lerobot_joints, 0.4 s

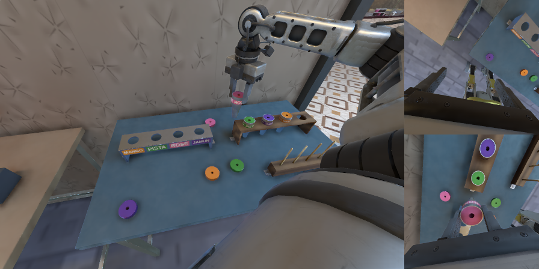R joints 116 77 -109 102 -83 95 -72, 399 -408 225, 0 0 -100, -99 -10 0, 45. L joints 131 49 -101 112 122 -98 63, 357 188 351, 0 0 -100, 0 -100 0, 110. Torso joints 440. Base. Head -35 46. Camera 106 -46 494, 57 -40 -72, -57 -82 0
{"right_j1.pos": 115.8, "right_j2.pos": 76.9, "right_j3.pos": -108.7, "right_j4.pos": 102.0, "right_j5.pos": -83.2, "right_j6.pos": 95.3, "right_j7.pos": -71.5, "right_grip.pos": 41, "left_j1.pos": 130.5, "left_j2.pos": 48.6, "left_j3.pos": -101.3, "left_j4.pos": 111.9, "left_j5.pos": 121.8, "left_j6.pos": -98.4, "left_j7.pos": 63.0, "left_grip.pos": 100, "t1.pos": 439.7, "forward.pos": 0.0, "left.pos": 0.0, "turn_left.pos": 0.0, "pan.pos": -35.1, "tilt.pos": 45.9}

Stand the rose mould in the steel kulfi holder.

{"right_j1.pos": 112.0, "right_j2.pos": 58.8, "right_j3.pos": -107.3, "right_j4.pos": 99.6, "right_j5.pos": -78.6, "right_j6.pos": 89.7, "right_j7.pos": -56.9, "right_grip.pos": 32, "left_j1.pos": 130.6, "left_j2.pos": 48.7, "left_j3.pos": -101.3, "left_j4.pos": 111.9, "left_j5.pos": 121.8, "left_j6.pos": -98.4, "left_j7.pos": 63.0, "left_grip.pos": 100, "t1.pos": 439.3, "forward.pos": -0.1, "left.pos": 0.0, "turn_left.pos": 0.0, "pan.pos": -35.0, "tilt.pos": 45.9}
